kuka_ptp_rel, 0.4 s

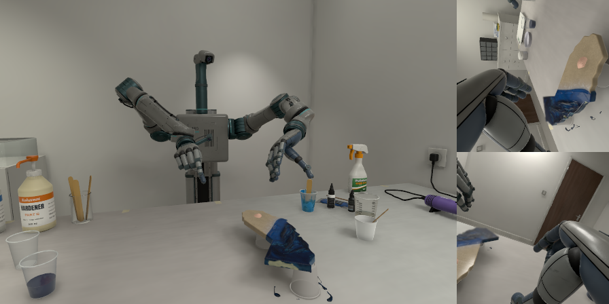R joints 132 21 40 104 21 45 -56, 664 -18 177, 47 30 -83, 88 -11 46, 43, tips 15 5 121, 15 90 121, 6 36 87, -9 31 78, -19 32 71. L joints 120 33 42 61 -11 -37 -87, 767 217 191, 63 16 -76, -25 97 0, 93, tips 15 10 122, 21 -104 119, 3 -105 123, -13 -106 119, -28 -102 98. Torso joints 685. Camera 1411 -28 342, -98 12 -13, 12 99 -1

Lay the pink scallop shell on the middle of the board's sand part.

END
